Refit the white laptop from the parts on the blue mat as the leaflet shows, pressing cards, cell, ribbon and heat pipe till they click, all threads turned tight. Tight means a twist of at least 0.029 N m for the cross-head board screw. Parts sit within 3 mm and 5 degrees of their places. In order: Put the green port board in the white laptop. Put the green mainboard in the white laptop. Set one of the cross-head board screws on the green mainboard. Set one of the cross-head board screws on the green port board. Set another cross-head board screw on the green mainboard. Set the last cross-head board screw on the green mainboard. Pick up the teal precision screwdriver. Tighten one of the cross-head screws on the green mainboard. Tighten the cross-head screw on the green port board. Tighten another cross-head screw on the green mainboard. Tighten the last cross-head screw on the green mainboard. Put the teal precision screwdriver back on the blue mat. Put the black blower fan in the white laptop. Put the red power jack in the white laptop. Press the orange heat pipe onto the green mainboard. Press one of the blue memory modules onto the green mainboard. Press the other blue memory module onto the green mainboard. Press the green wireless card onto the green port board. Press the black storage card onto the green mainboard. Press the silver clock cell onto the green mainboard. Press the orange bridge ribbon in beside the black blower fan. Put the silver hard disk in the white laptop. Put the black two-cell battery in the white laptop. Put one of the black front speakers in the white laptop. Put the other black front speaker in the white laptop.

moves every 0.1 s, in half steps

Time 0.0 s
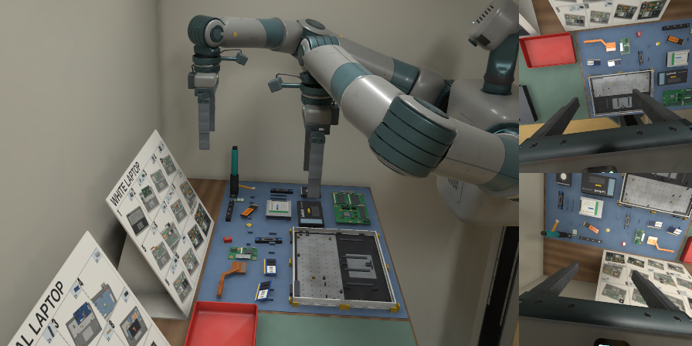C523 R471622593500600500498500400128e537566646 L531620526500600500501500600128e559565447

R502498501 L502498501
R502496501 L502496501
R502488501e496496493 L502488501e497494503
R504478501e497484495 L502478501e497482503
R504466501e497470495 L502466501e497468503
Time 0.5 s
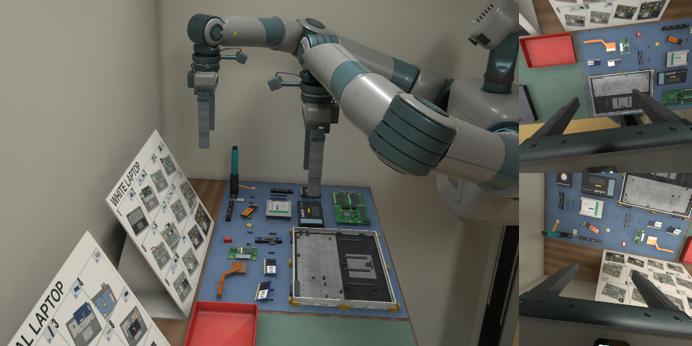C523 R471621593500600500498500400128e537565646 L531619526500600500501500600128e559564447

R505454503e497460495 L503454503e497458503
R503442503e498452492 L503442503e497450503
R503432503e500444490 L503432503e497444505
R502432501e500444490 L502432501e499442504
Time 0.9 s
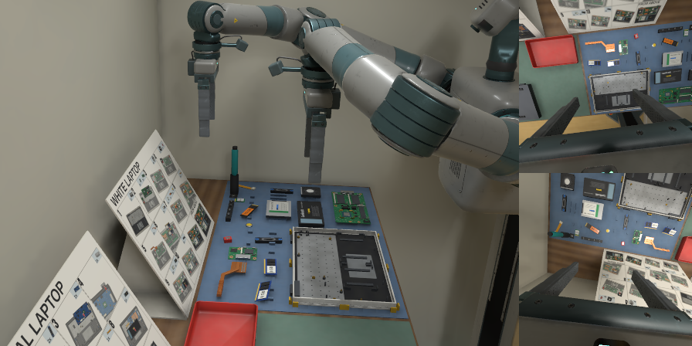C523 R471614593500600500498500400128e537557646 L531612526500600500501500600128e559556447

R502436501e498446490 L502436501e499444502
R502440501e496448493 L502440501e497446503
R502438501e496446493 L502438501e497444503
R502438501e496446493 L502438501e497442503
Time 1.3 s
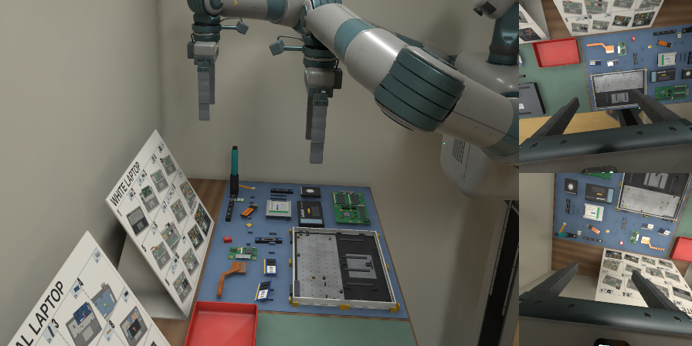C523 R471602593500600500498500400128e538548645 L531601526500600500501500600128e559547447

R503438503e499444494 L502438501e497442503
R505438503e498446492 L502438501e497442503
R505442503e499448494 L502440501e497446503
R502444501e496450493 L502444501e497448503
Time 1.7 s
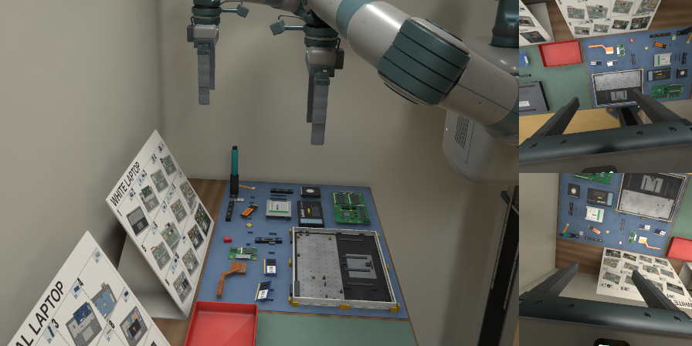C523 R471592593500600500498500400128e538538645 L531591526500600500501500600128e560537447

R502444501e496448493 L502442501e497446503
R502442501e496448493 L502440501e497446503
R502440501e498446492 L502440501e497444503
R504438501e498446492 L502440501e497444503
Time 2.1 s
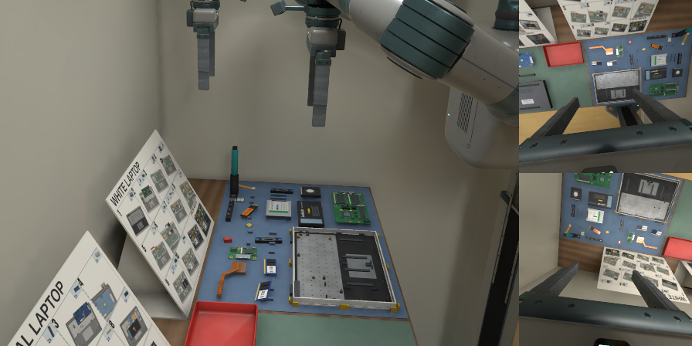C523 R471584593500600500498500400128e538529645 L531582526500600500501500600128e560528447

R505440503e498446492 L502440501e497444503
R505442503e496450493 L503442503e497446503
R503444503e496452493 L503444503e497448503
R502444501e496452493 L503444503e497450503
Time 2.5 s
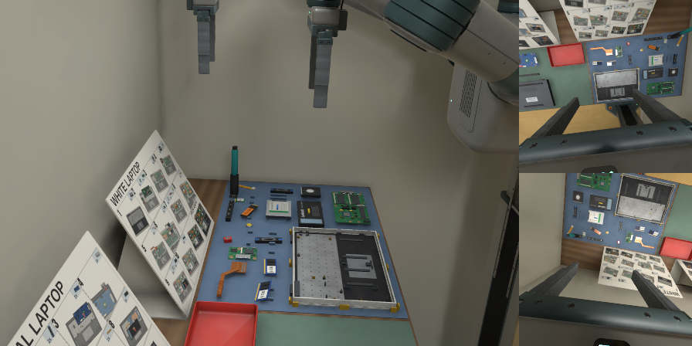C523 R471575593500600500498500400128e538520646 L531574526500600500501500600128e560519447

R502444501e496450493 L502442501e497448503
R502442501e496448493 L502442501e497446503
R504442501e496446493 L504442501e496446501
R505446503e497448495 L504448501e496448501
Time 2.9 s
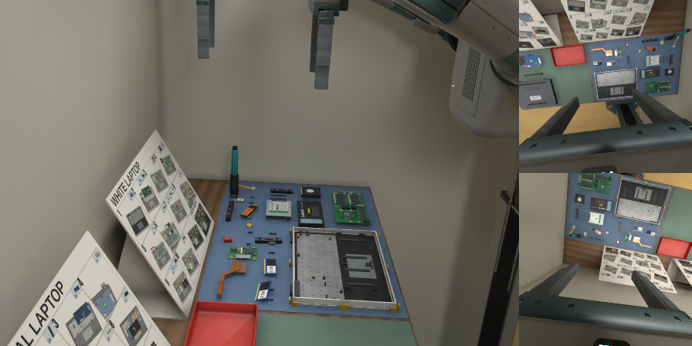C523 R471565593500600500498500400128e538511646 L531564526500600500501500600128e560510447

R505456503e495456497 L505456503e496454501
R503468503e497470495 L503468503e494466501
R503480503 L503480503
hold
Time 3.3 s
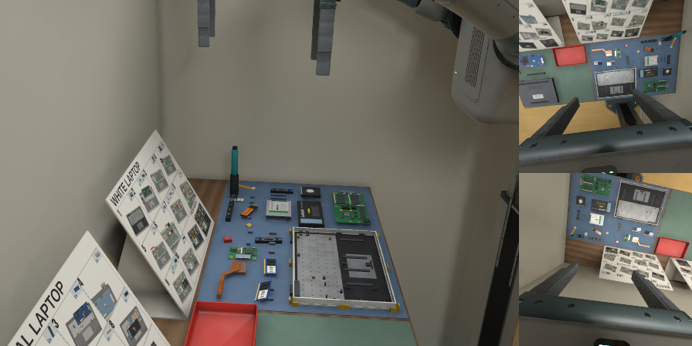C523 R471560593500600500498500400128e537504646 L531559526500600500501500600128e559503447

R502494501 L502494501
hold
hold
hold
hold
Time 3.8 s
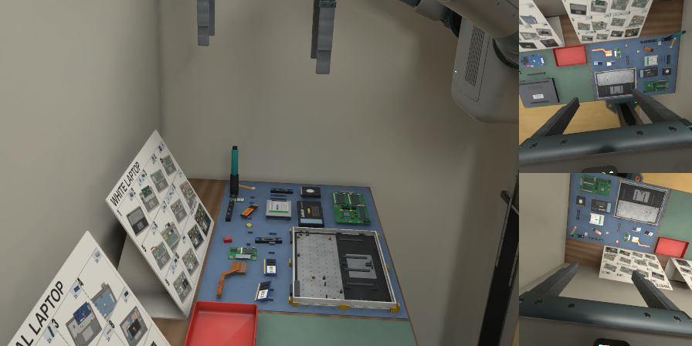C523 R471559593500600500498500400128e537504646 L531558526500600500501500600128e559503447

B500501500
B501507500
B502516500
B504526500
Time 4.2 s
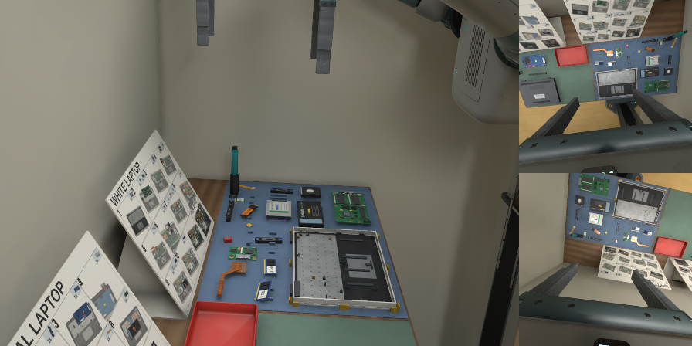C523 R471559591500600500498500400128e537504643 L531558524500600500501500600128e559503444

B505535501
B506543501
B507550501
B508556501
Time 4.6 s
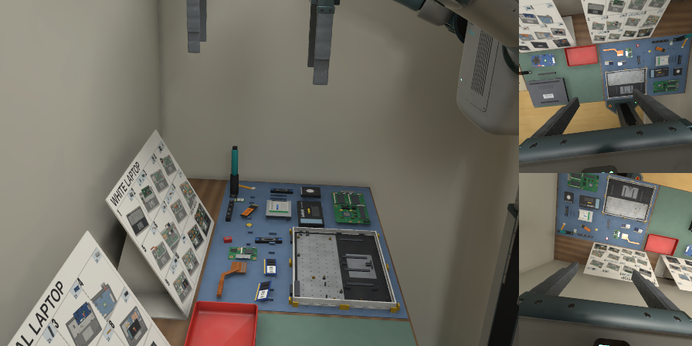C523 R467559569500600500499500400128e534504625 L528558502500600500501500600128e557503426

B508560501
B508563501
B509566502
B509567502
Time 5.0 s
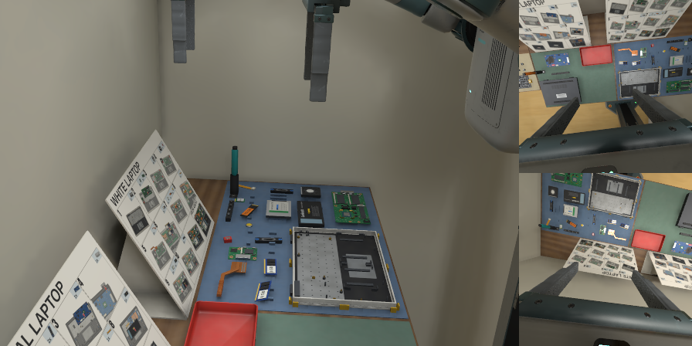C523 R464559545500600500499500400128e530504598 L524558479500600500501500600128e553503399

B509566501
B509564501
B509560501
B508555501
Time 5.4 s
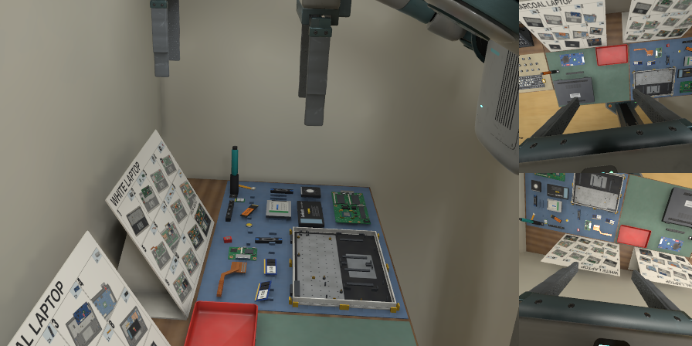C523 R460559516500600500499500400128e525504571 L520558450500600500500500600128e549503372

B506549501
B505542501
B505533501
B504524501
